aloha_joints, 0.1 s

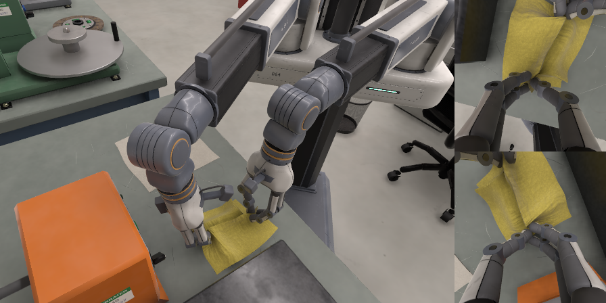R joints 14 86 177 10 -94 -33, 607 -261 888, -9 20 -98, 94 34 -2, 0, tips 0 -5 144, 12 7 146, -12 3 144. L joints -35 85 116 -1 -73 95, 535 -162 890, 18 -12 -98, -50 -86 1, 0, tips 0 8 145, 12 -6 147, -12 -7 147. Torso joints 662. Camera 900 -182 1414, -70 -9 -70, -19 98 6
[-0.604, 1.491, 0.116, -0.009, -1.272, 1.650, 0.00, 0.000, 0.008, 0.145, 0.012, -0.006, 0.147, -0.012, -0.007, 0.147, 0.237, 1.496, 0.177, 0.174, -1.635, -0.579, 0.00, 0.000, -0.005, 0.144, 0.012, 0.007, 0.146, -0.012, 0.003, 0.144, 0.662]

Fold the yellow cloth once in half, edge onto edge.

[-0.604, 1.502, 0.116, -0.008, -1.285, 1.652, 0.00, 0.000, 0.005, 0.143, 0.012, -0.003, 0.145, -0.012, -0.003, 0.145, 0.239, 1.507, 0.178, 0.172, -1.642, -0.574, 0.00, 0.000, -0.001, 0.141, 0.012, 0.001, 0.144, -0.012, 0.001, 0.144, 0.662]
